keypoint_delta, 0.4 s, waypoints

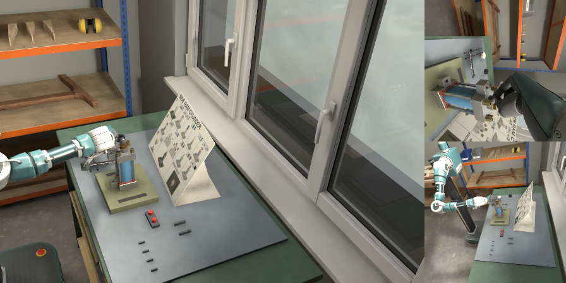R -291 913 1282, 50 71 49, -70 -1 72, 0, tips 9 55 116, 18 46 122, 6 46 63, -10 43 56, -22 42 51. Base. Camera 1920, 3 56 83, 100 -6 0

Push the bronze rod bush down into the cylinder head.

R498502491499504494500504494t505480506i499512503m500498507r500497507l501497506 B501500500
